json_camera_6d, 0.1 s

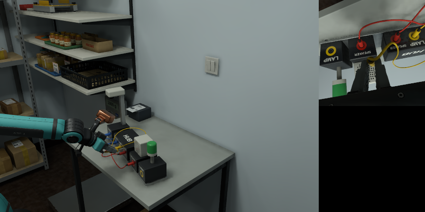R -214 201 1310, 62 45 64, -56 -31 76, 13. Base. Camera 816, -2 -92 -38
{"arm": {"position": [-0.214, 0.201, 1.310], "rotation": [-0.542, 0.839, -0.056, -0.563, -0.313, 0.765], "gripper": 0.013}, "base": [0.000, 0.000, 0.000]}

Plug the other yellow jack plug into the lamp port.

{"arm": {"position": [-0.187, 0.259, 1.271], "rotation": [-0.555, 0.832, -0.031, -0.519, -0.316, 0.794], "gripper": 0.000}, "base": [0.000, 0.000, 0.000]}
